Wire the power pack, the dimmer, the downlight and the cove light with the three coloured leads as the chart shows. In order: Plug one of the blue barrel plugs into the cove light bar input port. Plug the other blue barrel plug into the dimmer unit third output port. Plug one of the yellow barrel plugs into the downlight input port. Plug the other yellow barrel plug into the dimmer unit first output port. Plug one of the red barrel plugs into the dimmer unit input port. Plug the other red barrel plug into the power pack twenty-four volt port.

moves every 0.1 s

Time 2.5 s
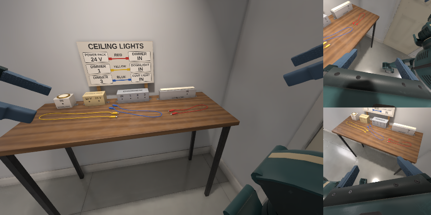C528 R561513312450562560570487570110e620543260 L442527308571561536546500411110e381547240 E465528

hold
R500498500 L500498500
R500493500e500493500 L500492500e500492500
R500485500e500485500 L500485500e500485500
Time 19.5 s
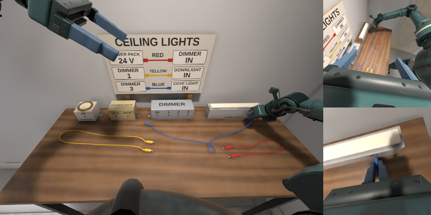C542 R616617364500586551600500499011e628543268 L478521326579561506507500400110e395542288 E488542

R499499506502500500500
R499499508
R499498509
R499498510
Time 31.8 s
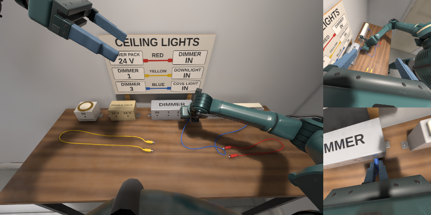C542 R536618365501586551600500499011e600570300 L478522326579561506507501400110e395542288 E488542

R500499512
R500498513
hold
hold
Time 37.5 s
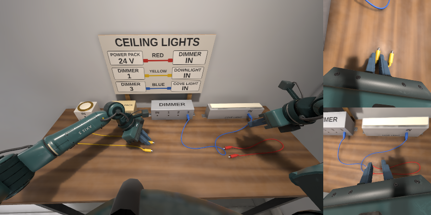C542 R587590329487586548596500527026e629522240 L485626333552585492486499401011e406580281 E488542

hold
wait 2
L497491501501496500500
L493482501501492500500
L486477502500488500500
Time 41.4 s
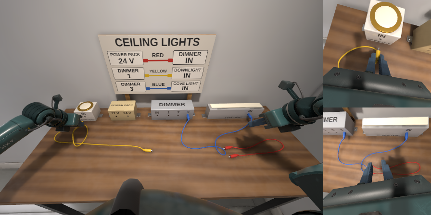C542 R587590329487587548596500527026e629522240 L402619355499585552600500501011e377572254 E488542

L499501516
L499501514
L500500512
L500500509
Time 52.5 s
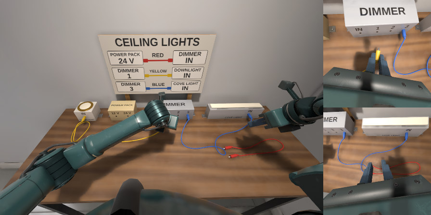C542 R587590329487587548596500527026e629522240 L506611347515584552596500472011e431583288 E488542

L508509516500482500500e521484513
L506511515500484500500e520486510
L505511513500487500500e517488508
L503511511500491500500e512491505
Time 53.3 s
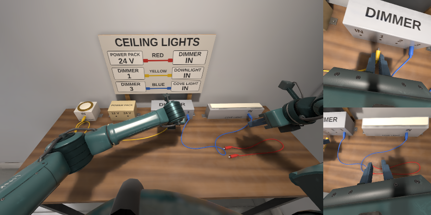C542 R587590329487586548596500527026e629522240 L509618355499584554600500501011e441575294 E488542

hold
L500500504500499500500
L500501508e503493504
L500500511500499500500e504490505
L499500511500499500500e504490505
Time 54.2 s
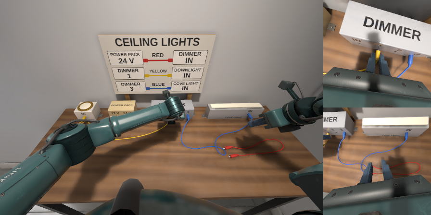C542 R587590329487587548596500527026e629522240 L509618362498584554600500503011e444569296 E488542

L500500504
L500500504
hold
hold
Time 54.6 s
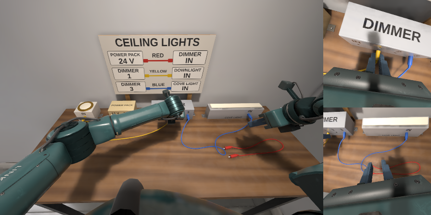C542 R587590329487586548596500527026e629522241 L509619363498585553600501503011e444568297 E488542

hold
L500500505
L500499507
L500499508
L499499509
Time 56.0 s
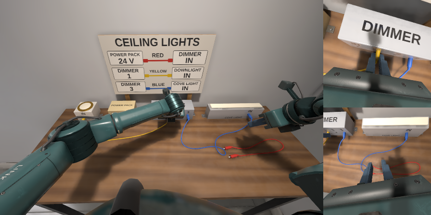C542 R587591329487587548596500527026e629522240 L509619364498586551600501503011e446567297 E488542

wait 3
L500500499
L500500498
hold
hold
L500500498499500500515
hold
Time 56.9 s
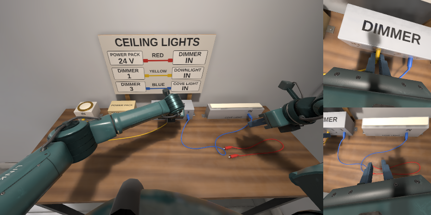C542 R587591329487587548596500527026e629522240 L509619364498586552600501502016e445567297 E488542

hold
hold
hold
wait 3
L500500501
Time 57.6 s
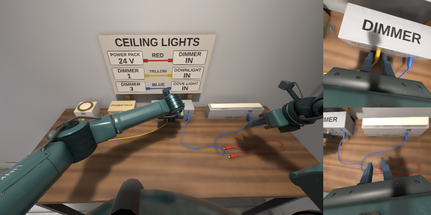C542 R587591329487587548596500527026e629522240 L509619363498586551600501502026e445567297 E488542

hold
hold
hold
R499501500500495500500 L496490495
R499503499500491500500 L490480489500499500500
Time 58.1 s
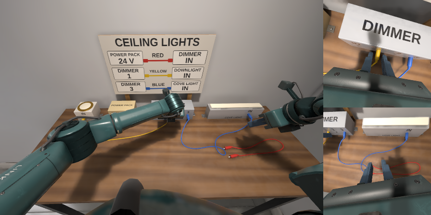C542 R586591329485587548596500529026e628522240 L509617363498586551600501502026e444567297 E488542

R498505499500487500500 L478475485
R497507499500484500500 L467476483
R496508499500481500500 L458478483500499500500
R497509498500480500500 L453480482
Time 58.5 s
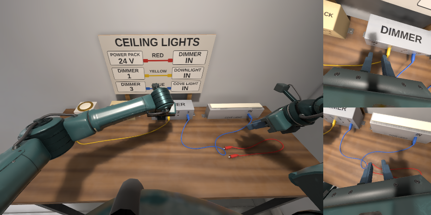C542 R585593329475587543587500550026e629523241 L496607356498586552600500504026e429564297 E488542

R497510498501480500500 L451483482499498500500
R497511499501480500500 L449485482
R497512499500480500500 L448487483
R498512499500480500500 L448488484499499500500
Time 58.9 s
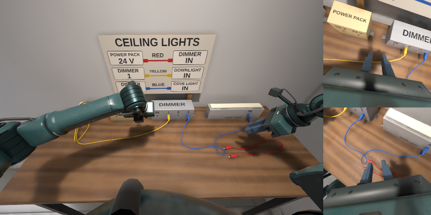C542 R584598328463586535569500572026e629526244 L476601349497586551600500505026e408563291 E488542

R497512499500481500500 L448489484
R497513498500481500500 L448490484500499500500
R497513498500480500500 L448492484500499500500
R497513499501480500500 L448492484499498500500
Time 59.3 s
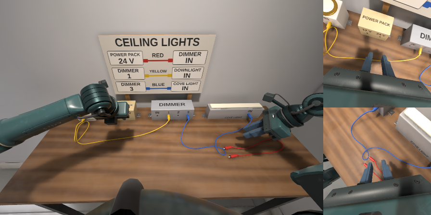C542 R583603328455586523546500589026e630530249 L454596343497586551600500507026e390560280 E488542

R497513499500480500500 L447492484
R497513499500480500500 L448493484
R497513499500481500500 L448494485500499500500
R497514498500481500500 L448494485e472485456
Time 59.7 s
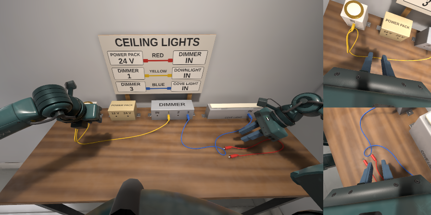C542 R582608327450586511523500597026e630534256 L435594337496586550600500508026e375557263 E488542

R496514498500480500500 L447494484500499500500
R496513499500481500500 L448495484
R496511499500483500500 L448496484499499500500
R496509499500485500500 L448496485
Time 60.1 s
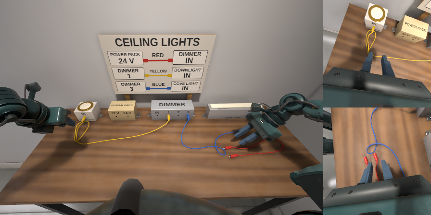C542 R580614327449586496492501600026e629539263 L410591330496586550600500509026e366550244 E488542

R497507499500488500500 L451497485500499500500
R498505500500492500500 L456498486
R499503500501496500500 L465499488
L475499492
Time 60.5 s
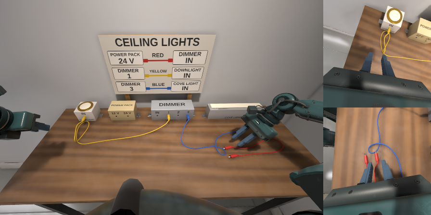C542 R579616327450586489480500598026e628542267 L392590325496586550600499510026e363545229 E488542

R500500500500500500500 L486500495
hold
hold
hold
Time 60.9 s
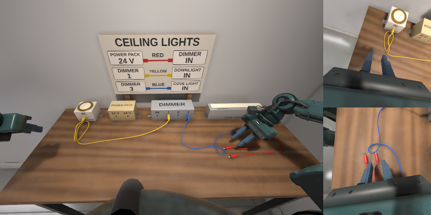C542 R579616327450586489479500598026e628542267 L388590324495587550599499510026e363544226 E488542

hold
R495504498
R490509497500501500500
R488513497
R489515497
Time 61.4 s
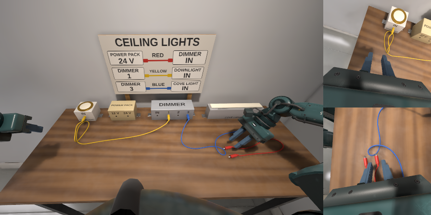C542 R576619326449586490480500598026e627543268 L388590324495587550599500510026e363544226 E488542

R492515498
R496513499
R498510500500501500500
R499507500
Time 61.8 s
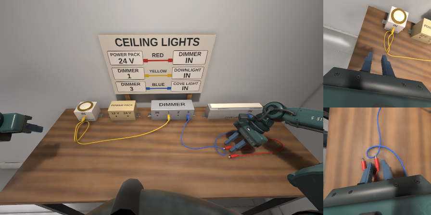C542 R573625325449586490481500598026e627545270 L388590324495587550599500510026e363544226 E488542

R500503500
hold
hold
R500501500500500500474
hold
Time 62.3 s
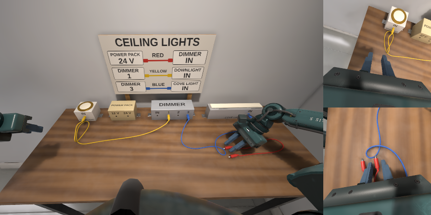C542 R573625326449586490481500598025e627545270 L388590324495587550599499510026e363544226 E488542

hold
R500501500
hold
hold
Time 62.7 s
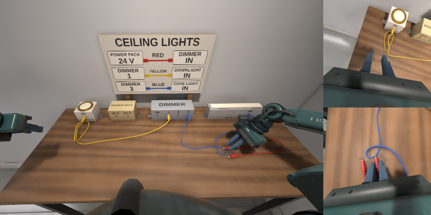C542 R573625326449586490481500598011e627545270 L388590324495587550599499510026e363544226 E488542

R511500502
R521497505500501500500
R520487507500506500500
R508476507500511500500
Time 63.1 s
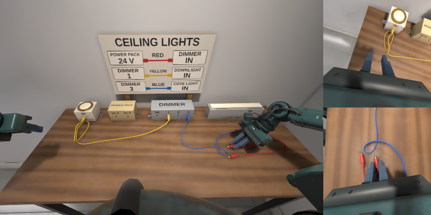C542 R579624327449586491483500598011e627543268 L388590324495587550599500510026e363544226 E488542

R493474507500516499500
R482478508500518500500
R474483508500519500500
R471486509500519500500
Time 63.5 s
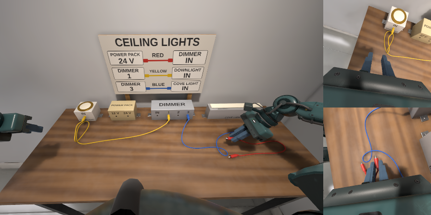C542 R575615330449586503505500600011e629540264 L388590324495587550599500510026e363544226 E488542

R467488509500519501500
R465491509500520501500
R464493508500520500500
R463493508500519500500
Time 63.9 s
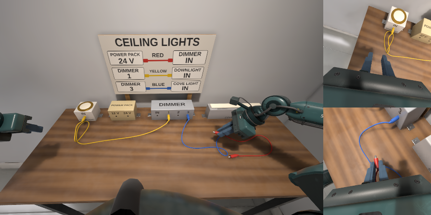C542 R560610334452586518536500593011e628542267 L388590324495587550599500510026e363544226 E488542

R463495508500519501500
R462497509500520501500
R462498509500520500500e487515529
R461498509500520500500e483517533
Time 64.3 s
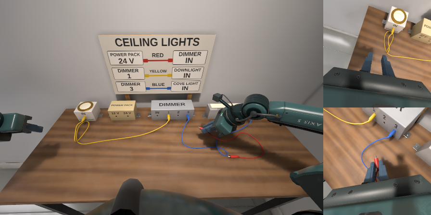C542 R544609338459586531560500580011e624548276 L388590324495587550599500510026e363544226 E488542

R461499510500520500500e479518536
R461501510499520501500
R462500511500520501500
R462501511500520500500
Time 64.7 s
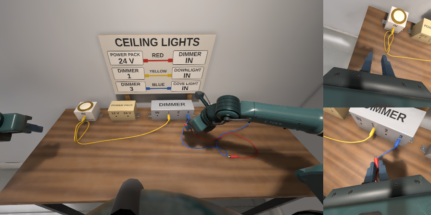C542 R528609343469586541580500560011e614556292 L388590324495587550599500510026e363544226 E488542

R461503511500520500500
R461504511500520500500
R462506511500520501500
R463507512500519500500
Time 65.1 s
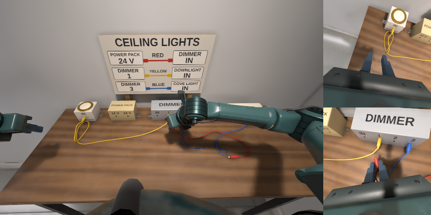C542 R512610348482586548593500536011e595566306 L388590324495587550599500510026e363544226 E488542

R466509512500518500500e450513522
R469510513500518500500
R475512512500516501500
R482512511500512500500
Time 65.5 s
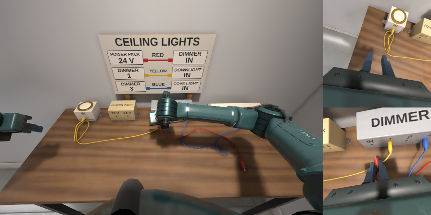C542 R500614353493586551599500513011e576571313 L388590324495587550599500510026e363544226 E488542

R489511509500509500500
R495509507500506500500
R498506504
hold
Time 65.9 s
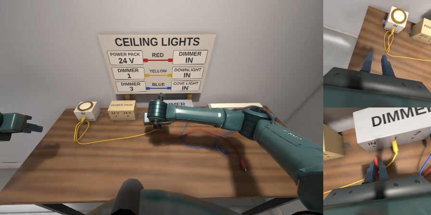C542 R496618356499586552600500501011e569573314 L388590324495587550599500510026e363544226 E488542

hold
hold
R500499504500501500500
R500499508500502500500
R499499511500502500500
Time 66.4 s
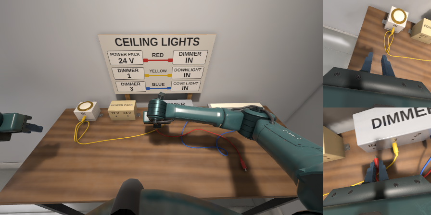C542 R496618358500586552600500500011e569573314 L388590324495587550599500510026e363544226 E488542

R499500511500502500500
R499500510
R500500509
R500500507
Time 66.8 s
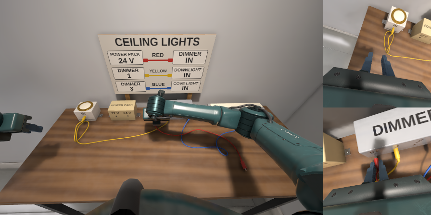C542 R496618362501586552600500498011e567572315 L388590324495587550599500510026e363544226 E488542

R500500506
R500500504
R500500504
hold
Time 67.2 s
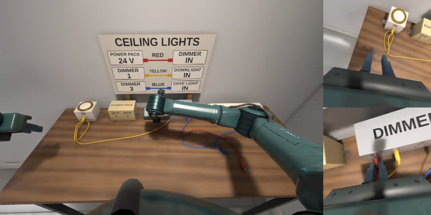C542 R496618364501586551600500498011e567572315 L388590324495586550599500510026e363544226 E488542

hold
hold
R500500505503500500500
R500500507505500500500
R500500508505500500500
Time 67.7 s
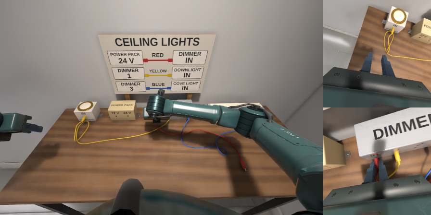C542 R496618364501585553600500498011e567572315 L388590324495586550599500510026e363544226 E488542

R500499510
R500499511
R500499512
R500499512
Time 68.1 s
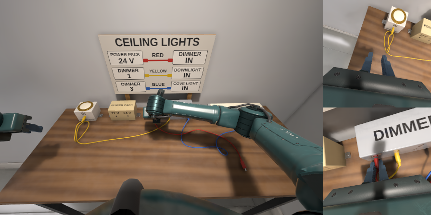C542 R496618365501584554600499498011e567572315 L388590324495586550599500510026e363544227 E488542

hold
hold
R500499504501500501500
R500499499500500501500
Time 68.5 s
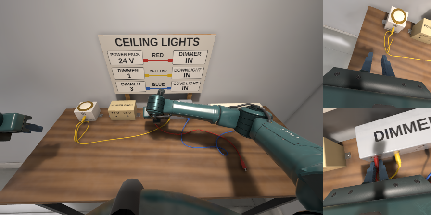C542 R496618365501585553600500498011e567572315 L388590324495587550599500510026e363544226 E488542

R500500498
hold
hold
R500500499500500500515
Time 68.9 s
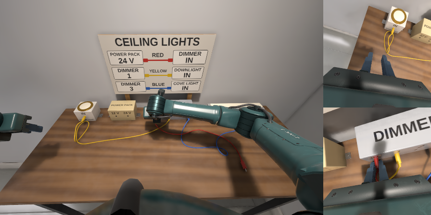C542 R496618365501584554600500498011e567572315 L388590324495587550599500510026e363544226 E488542

hold
hold
R500500499
hold
hold
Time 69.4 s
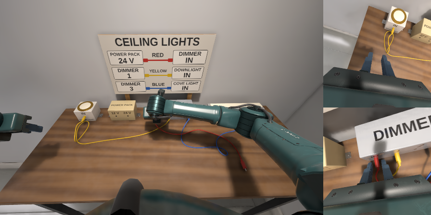C542 R496618365501584554600500498026e567572315 L388590324495587550599500510026e363544226 E488542

hold
R501494497500496500500
R503489493500491500500
R508486490500486500500
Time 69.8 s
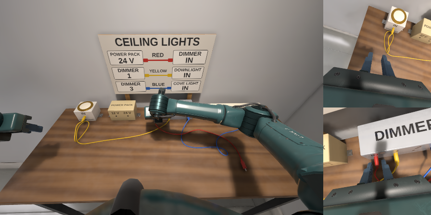C542 R497615363496584554600500507026e570571315 L388590324495587550599499510026e363544226 E488542

R512486489500483500500
R515487488500481500500
R516489488500480500500
R518492487500480500500
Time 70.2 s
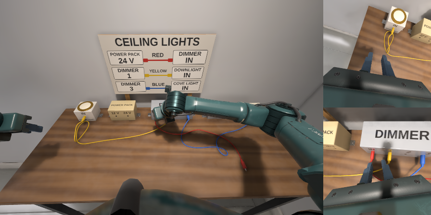C542 R503610358482584551594500534026e583567312 L388590324495587550599499510026e363544226 E488542

R519493488500481500500
R520494488500480500500
R519495488500480500500
R520495488500480500500
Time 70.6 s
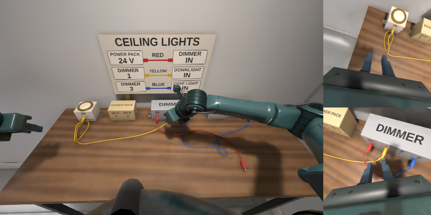C542 R511608352468584544581500559026e597563305 L388590324495587550599499510026e363544226 E488542

R521496488500480499500
R521496488500480499500
R521497488500480500500
R521498489500480500500
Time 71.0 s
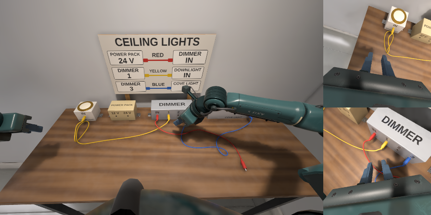C542 R520606347457584533561500579026e608557297 L388590324495587550599499510026e363544226 E488542

R522499489500480500500
R522498489500480500500
R522498489500480500500
R521499488500480499500
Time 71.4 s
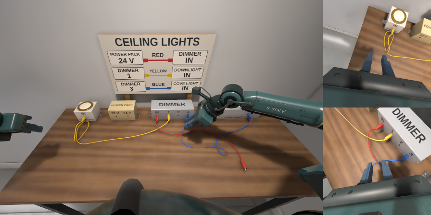C542 R529605342450584520536500593026e616553290 L388590324495587550599499510026e363544226 E488542

R521500489500480499500
R522500488500480500500
R522501489500480500500
R522501489500480499500
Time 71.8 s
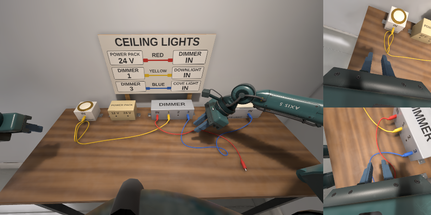C542 R537605337447584505509500600026e620551284 L388590324495587550599500510026e363544226 E488542

R522500489500480499500
R522501488500479500500
R522502489500480500500
R522502489500480500500
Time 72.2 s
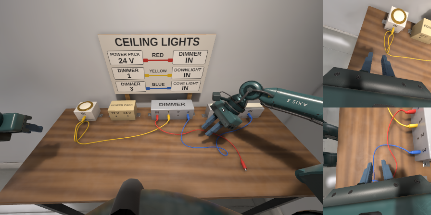C542 R546605332448585489480500598026e621549281 L388590324495587550599500510026e363544226 E488542

R522501489500480500500
R522502489500480500500e501495499
R522502489500480499500
R522502489500479499500
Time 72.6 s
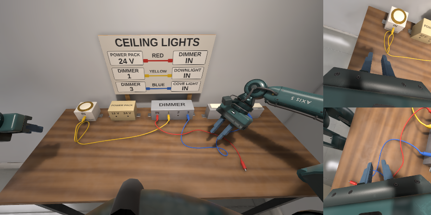C542 R556606327453585475453500588026e622548280 L388590324495587550599500510026e363544226 E488542

R521503489500480500500
R520504489500480500500
R521504489500480499500
R521504489500480499500
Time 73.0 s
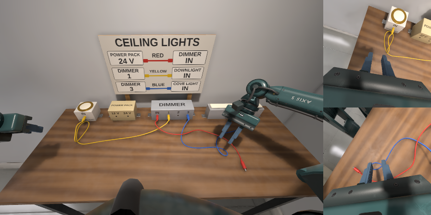C542 R564608323462585462429500571026e622548280 L388591324495587550599499510026e363544226 E488542

R521504490500480500500
R520504489500480500500
R519505489500480500500
R519506489500480500500
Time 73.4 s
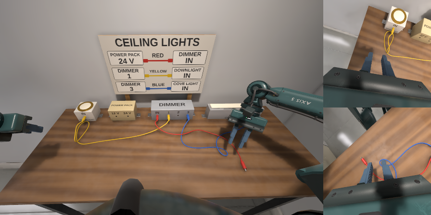C542 R571609318473585454414500551026e622549280 L388590324495587550599499510026e363544226 E488542

R519507490500480499500
R518507490500480499500
R515508491500481500500
R513509492500482500500
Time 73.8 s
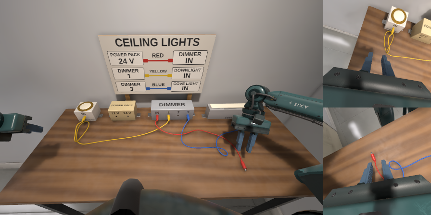C542 R579613314488585448402500522026e622549280 L388590324495587550599500510026e363544226 E488542

R510509493500485500500
R506508495500488500500
R503507496500492500500
R501504498500496500500
